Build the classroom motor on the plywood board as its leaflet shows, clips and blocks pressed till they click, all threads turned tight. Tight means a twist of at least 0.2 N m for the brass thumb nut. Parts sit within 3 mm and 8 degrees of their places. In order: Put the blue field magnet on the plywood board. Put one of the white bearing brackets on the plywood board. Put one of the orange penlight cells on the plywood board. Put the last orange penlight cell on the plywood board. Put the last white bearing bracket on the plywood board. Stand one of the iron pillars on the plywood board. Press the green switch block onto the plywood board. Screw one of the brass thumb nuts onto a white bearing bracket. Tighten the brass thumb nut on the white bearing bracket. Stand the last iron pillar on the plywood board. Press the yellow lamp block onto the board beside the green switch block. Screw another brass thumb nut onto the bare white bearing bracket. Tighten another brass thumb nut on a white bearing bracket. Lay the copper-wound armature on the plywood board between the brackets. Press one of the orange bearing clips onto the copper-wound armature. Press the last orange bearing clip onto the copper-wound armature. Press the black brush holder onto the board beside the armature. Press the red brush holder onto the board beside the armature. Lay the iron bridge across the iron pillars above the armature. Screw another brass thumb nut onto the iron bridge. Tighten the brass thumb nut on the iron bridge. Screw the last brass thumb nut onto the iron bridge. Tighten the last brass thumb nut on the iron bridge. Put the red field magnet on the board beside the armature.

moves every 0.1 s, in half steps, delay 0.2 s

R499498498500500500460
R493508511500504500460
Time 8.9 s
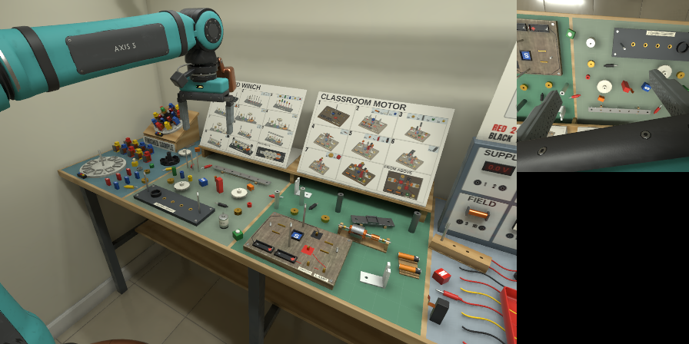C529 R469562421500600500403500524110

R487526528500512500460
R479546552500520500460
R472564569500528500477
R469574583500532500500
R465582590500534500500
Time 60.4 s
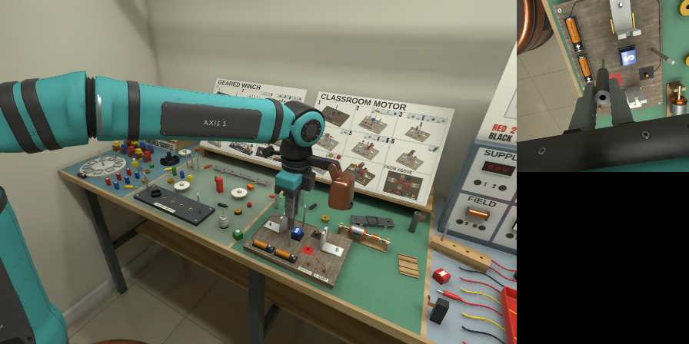C529 R523604389500600500551500586017

R498536500
R499544498
R497548497
R497550497
R496546499
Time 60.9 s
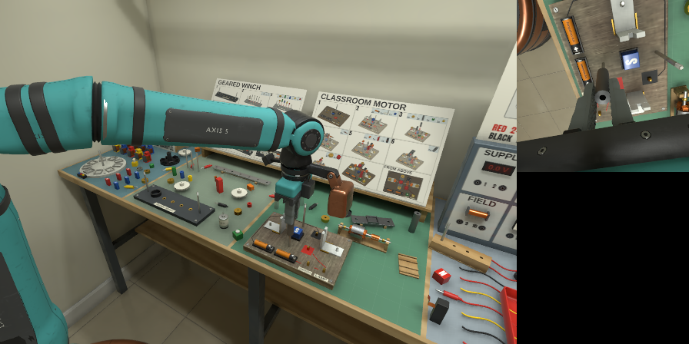C529 R523610389499600500551501586017

R496540499
R496532499
R499524498
R499514498
hold
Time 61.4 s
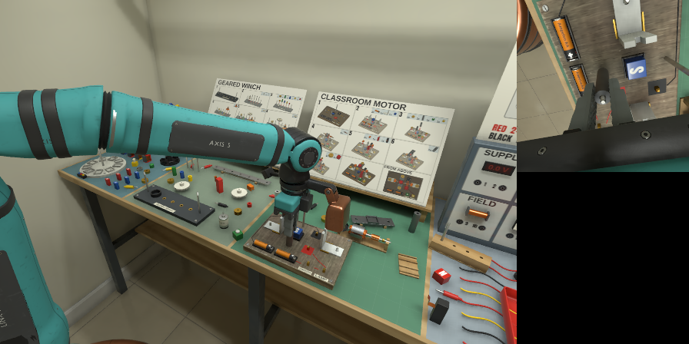C529 R523620389500600500551500586017

hold
R496500499500500498520
hold
hold
hold
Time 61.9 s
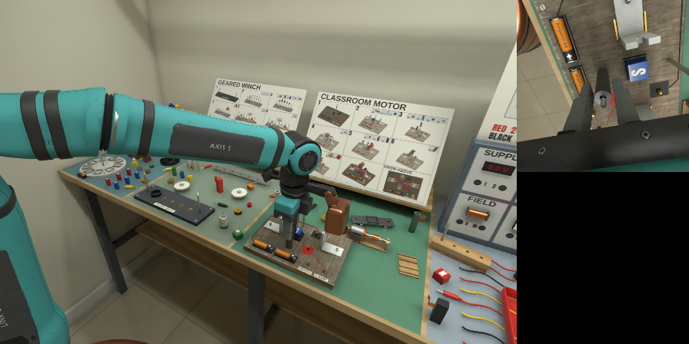C529 R523621389500600500551500586035

R498492500
R496472499
R489450501500494500500
R467442510500472500500
R442448518500446500500
R423466526500424500500
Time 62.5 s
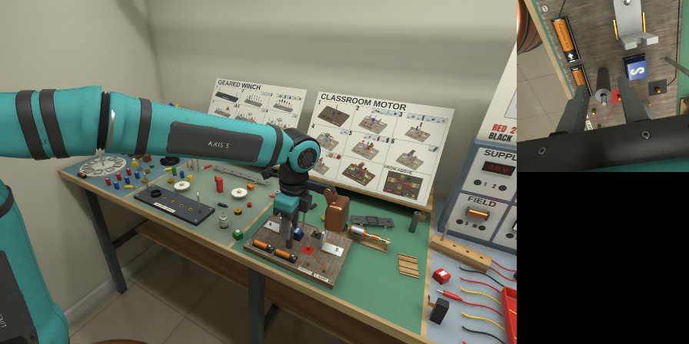C529 R522619389500600500551500586037

R412480529500414500500
R410492531500410500500
R408496530500410500500
R408502530500410500500
R410508529500410500500
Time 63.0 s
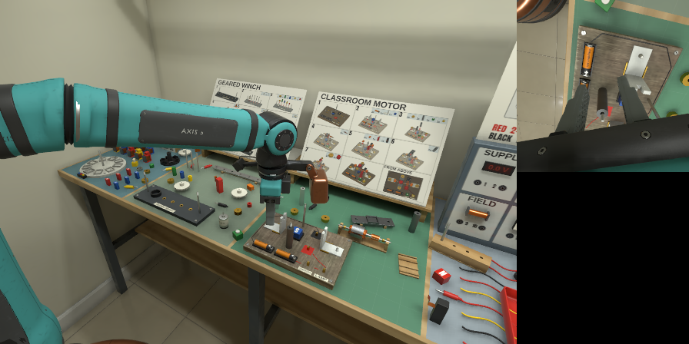C529 R508611394501600500504500600037

R417526527501414502500
R428542523501420502500
R449554516501444502500
R469554509
R485538502
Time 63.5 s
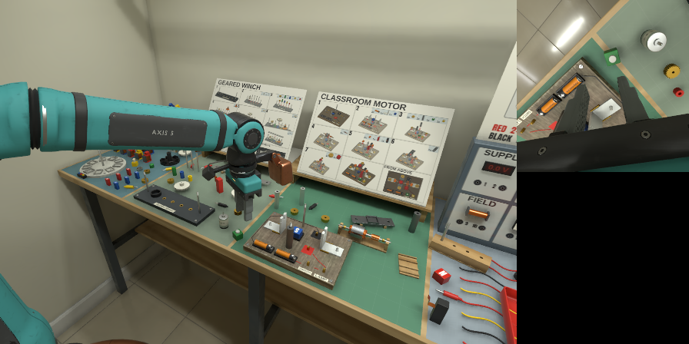C529 R491615400500600500444501583037

hold
hold
hold
hold
R500512502500512500500
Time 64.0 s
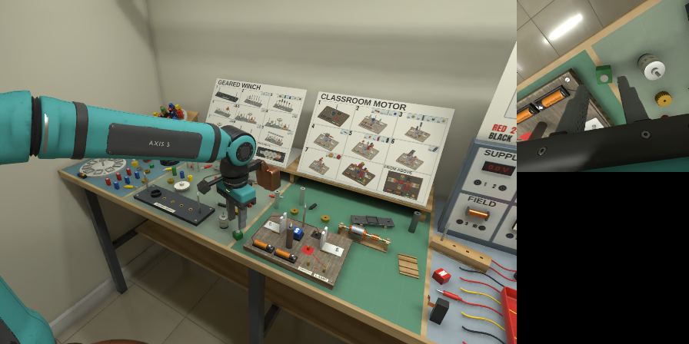C529 R487623402500600500434500575037

R499528504500522500500
R499546504500522500500
R500554502
R498552500
R498544500
R499528498
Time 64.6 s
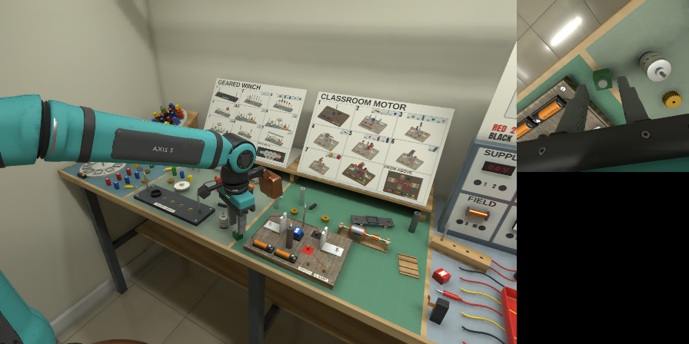C529 R487629402500600500442500581037

hold
hold
hold
hold
R498498500500500500463
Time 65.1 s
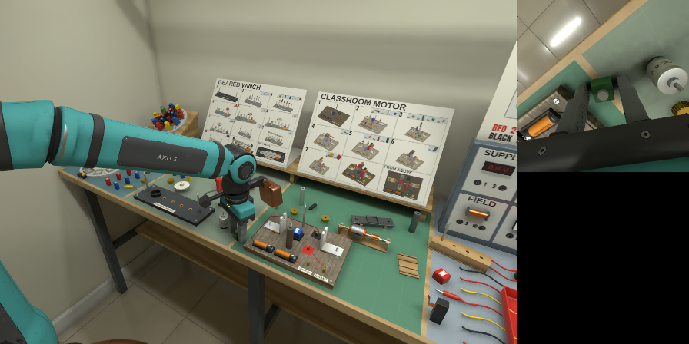C529 R487635402500600500442500582037

hold
hold
hold
R498482500
R498454500
R501418496
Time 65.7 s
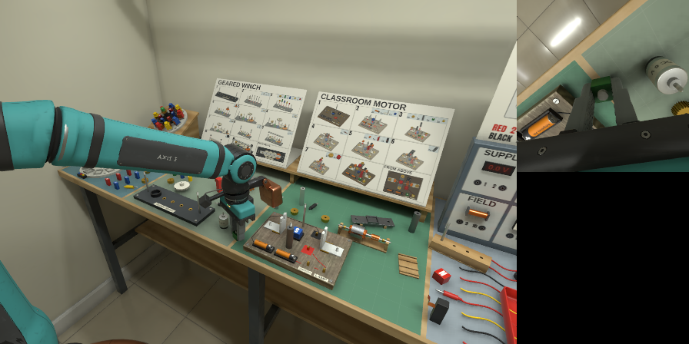C529 R487635402500600500442500582022

R508388492
R528384480500494500500
R557396461500486500500
R586424443500476500500
R606456430500470500500
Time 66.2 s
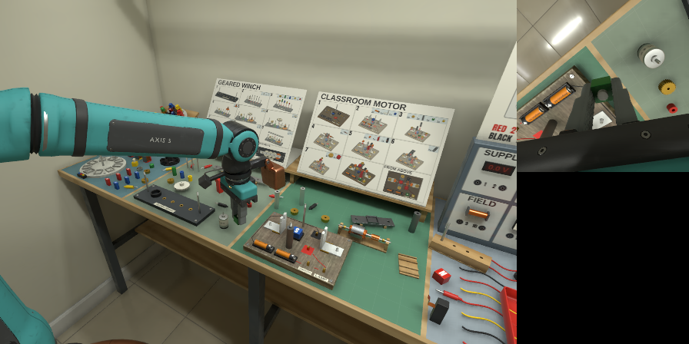C529 R490617401500600500441500581022

R619480423499468498500
R621492419499468498500
R622502417499468498500
R621514419498468500500
R609536426498470500500
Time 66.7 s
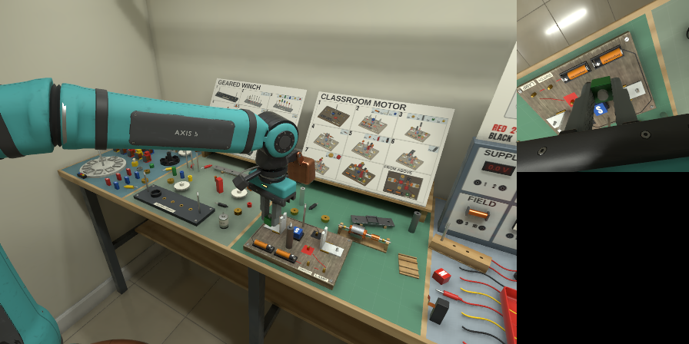C529 R512610386500600501426499567022

R590558438498474500500
R563572456499482498500
R538574472
R518558486500496498500
R506534493
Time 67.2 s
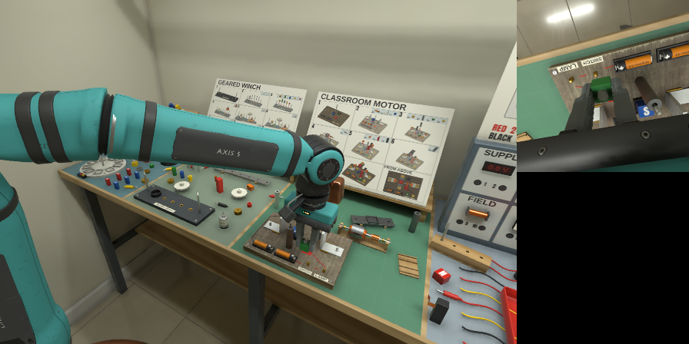C529 R530618374499600500415499553022

R500514498
hold
hold
hold
R498500500
R498504500
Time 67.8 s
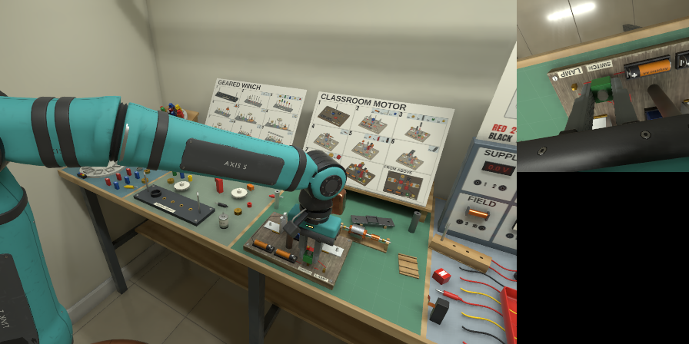C529 R533626373500600500414500551022

R498512500
R499518498
R499522498
R499524498
R498522500
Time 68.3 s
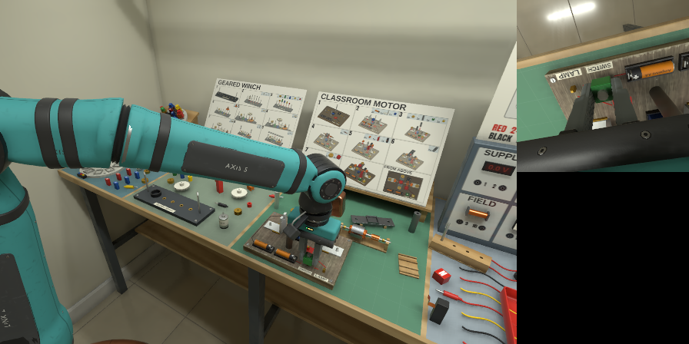C529 R533628373500600500414500551022

R498520500
R498518500
R498522500
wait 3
R499506498
R499494498
R499490498
hold
hold
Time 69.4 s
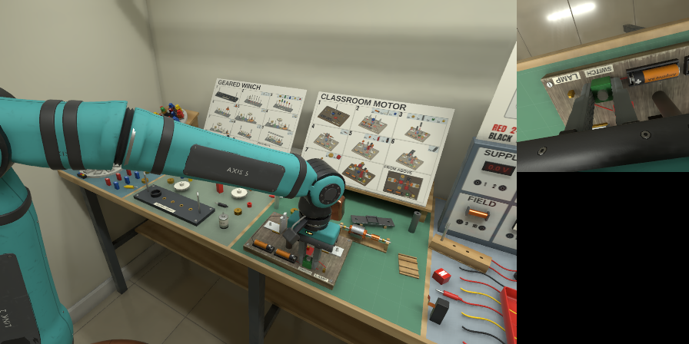C529 R533630373500600500414500551022

hold
R498490500500498500510
R498490500500498500508
hold
hold
hold
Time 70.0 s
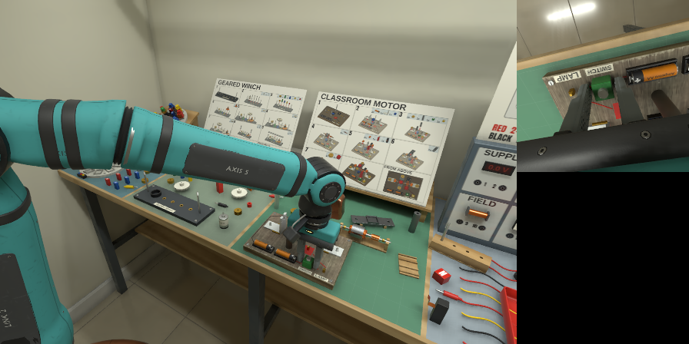C529 R533629373500600500414500551030

hold
R498470500500500500509
R498442501
R497412514500496498500
R496400532500490498500
R496406559500478500500
R495422583500466500500
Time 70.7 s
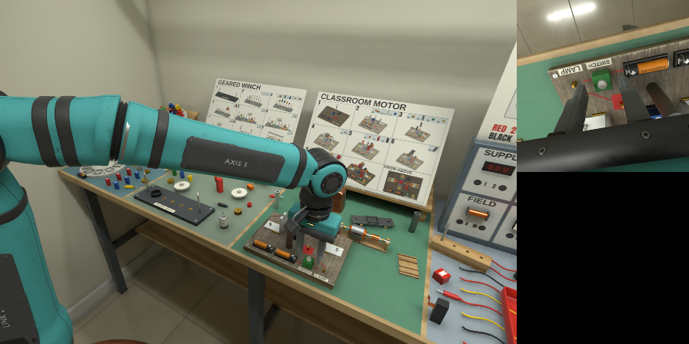C529 R533623373500600500414500550039

R495446602500458500500
R494464614500454500500
R493480618500454500500
R492490620502454500500
R492498622502454500500
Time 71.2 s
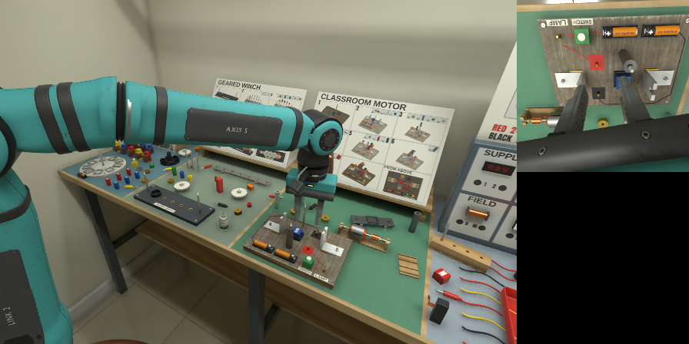C529 R533609388501600500406501533039

R491504619502452500500
R491518617502452500500
R493532612502454500500
R494552596500460500500
R494566573500468500500
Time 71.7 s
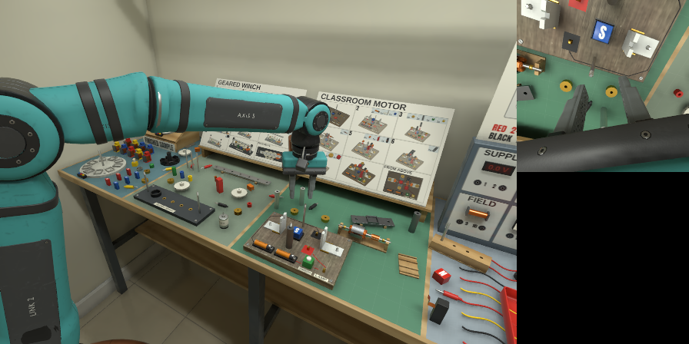C529 R532608415500600500400500496039

R497570547
R496562524
R498542510502498500500
hold
hold
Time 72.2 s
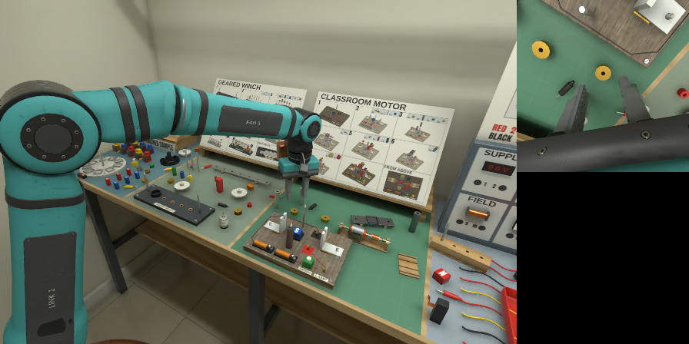C529 R531621430500600499403500476039

hold
hold
R498518500
R498538500
R498552500
R498550500
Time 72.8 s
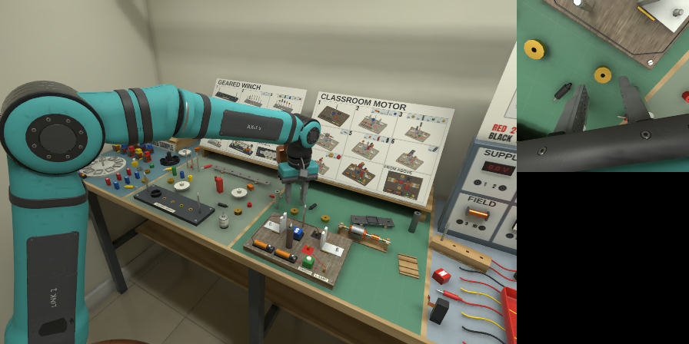C529 R531624430500600500403500476039

R496540499
R496530499
R496518499
hold
hold
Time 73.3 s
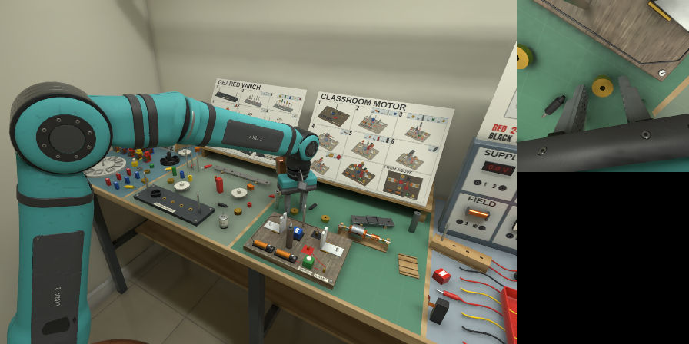C529 R531634430500600500403500476039

hold
R499498498500500500461
hold
hold
hold
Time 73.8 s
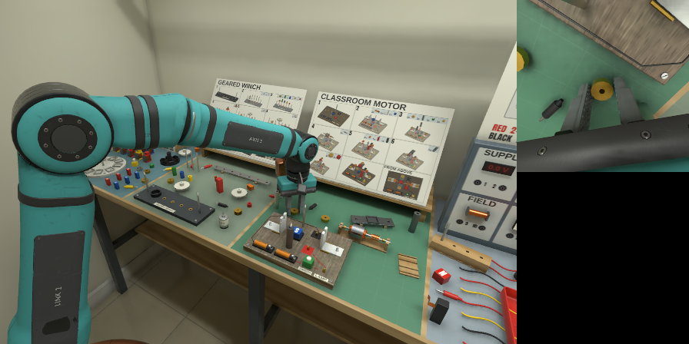C529 R531635430500600500403500476025

R498494500
R498472500
R499448498500498500500
R492430492500486500500
R484430483500472500500
R473448475500448500500
R467468467500430500500
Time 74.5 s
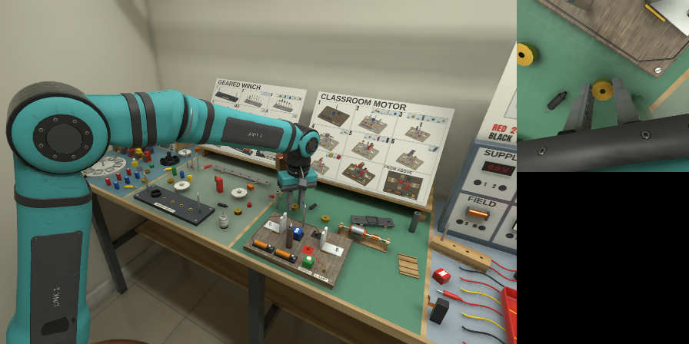C529 R531629430500600500404500474025

R464484462500416500500
R461494459500412500500
R461494459500410500500
R459496459500410500500
R460496461500410500500
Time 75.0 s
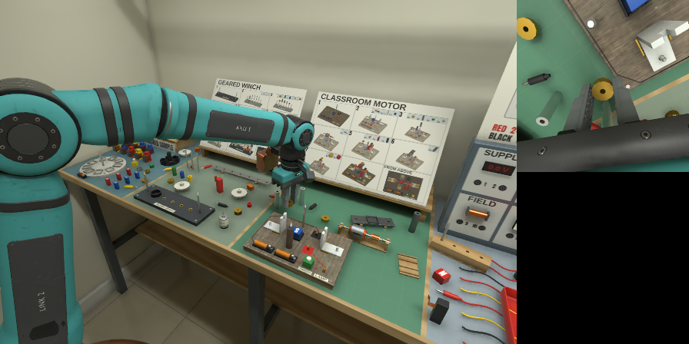C529 R525623424500600500427500432025

R460498461500410500500
R460498461500410500500
R461502459498412500500
R462506462498418500500
R466510465498428500500
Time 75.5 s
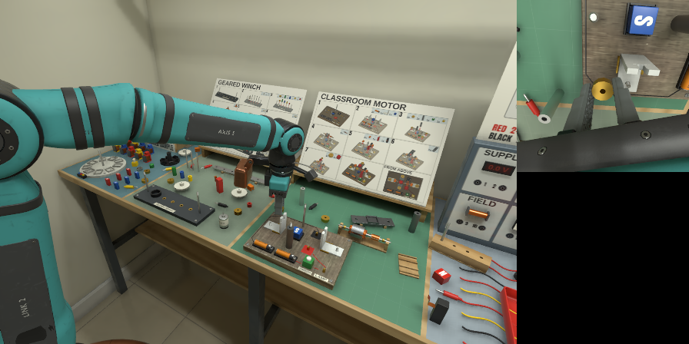C529 R517623416500600501483501402025

R475508475500452500500
hold
hold
hold
hold
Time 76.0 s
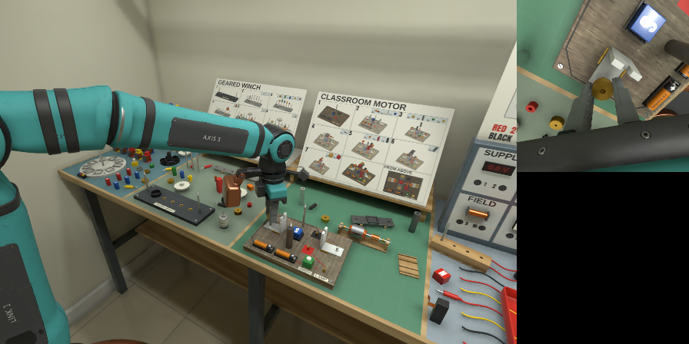C529 R511625410500600500527500404025

R496500499
R494504499
R494510499
R497516497
R499520498
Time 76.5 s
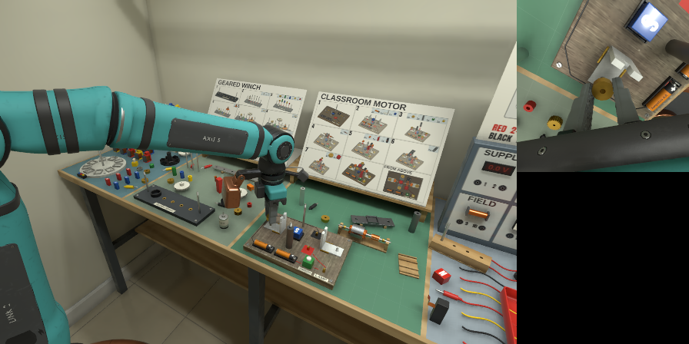C529 R511625410500600500528500404025

R499518498
R498512500
hold
hold
R497502497500546500500
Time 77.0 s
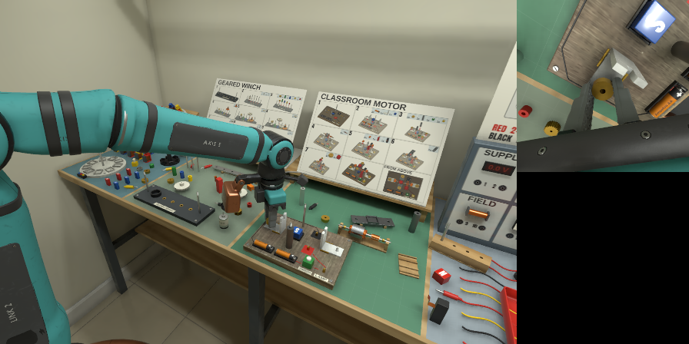C529 R511629410500600501528500404025

R499502498500592500500
R499502498500630502500
R499502498500642502500
R497502497500646500500
R497502497500646500500
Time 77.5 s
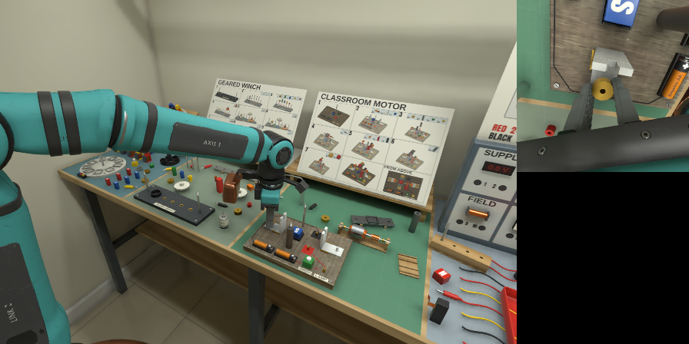C529 R511629410500600500479500402025

R497502497500648500500
R497502497500648500500
R497502497500648500500
R497502495500646500500
R497502495500646502500
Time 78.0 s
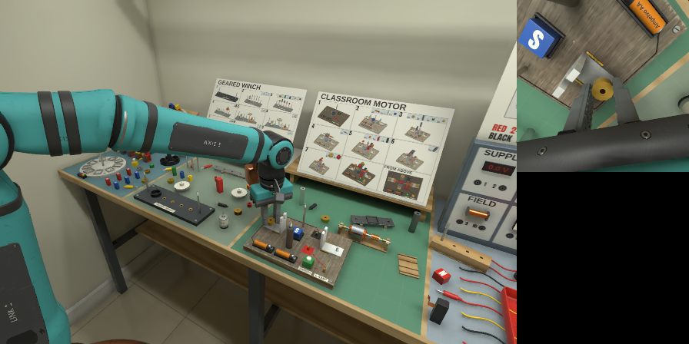C529 R511629410500600500409500459025

R497502495500646502500
R497502495500648502500
R497502497500648500500
R495502497498648500500
R495502497498648500500
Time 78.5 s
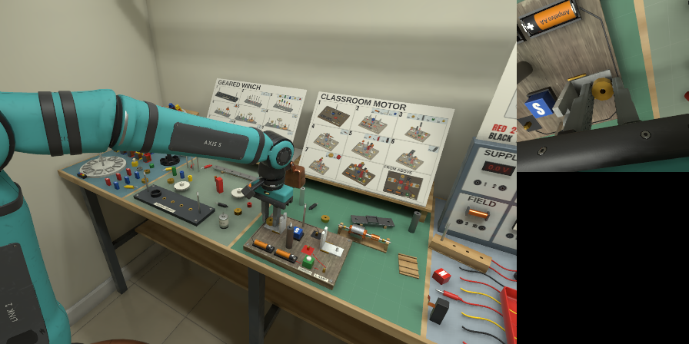C529 R511629410500600501425500566025

R495502497500646502500
R495502497500646502500
R495502497500646502500
R495502497500648502500
R495502497500648502500
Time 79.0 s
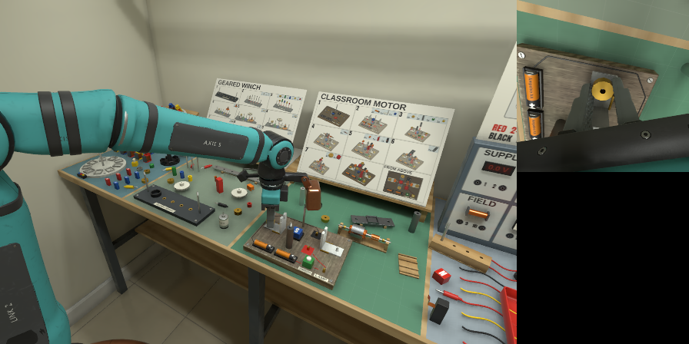C529 R511629410500600500520500598025

R495502497500648502500
R495502497500648502500
R496502499500646502500
R496502499500646502500
R496502499500640502500
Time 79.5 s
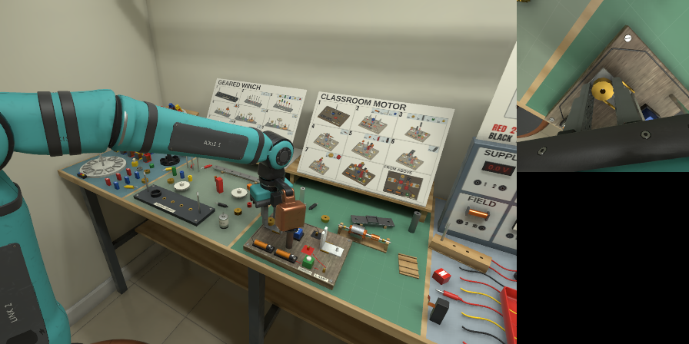C529 R511629410501600500595499532025

R496502499500602502500
hold
hold
hold
hold
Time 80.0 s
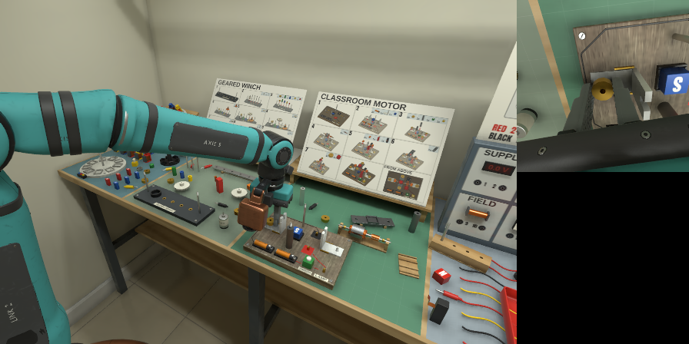C529 R511629410500600500591500459025

hold
R496502499500502500510
R496502499500502500507
hold
hold
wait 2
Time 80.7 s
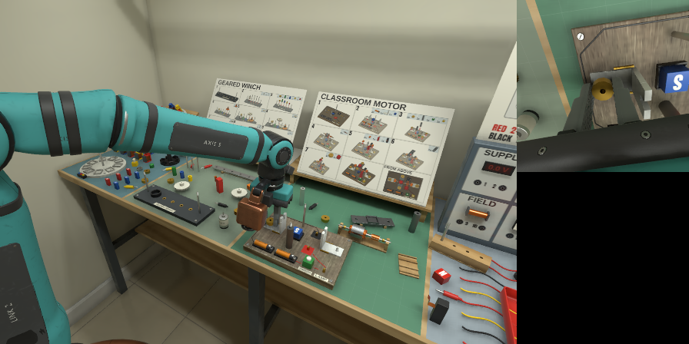C529 R511629410500600500590500457025

hold
hold
R499496498500474500500
R499496498500430500500
R499498498500388500500
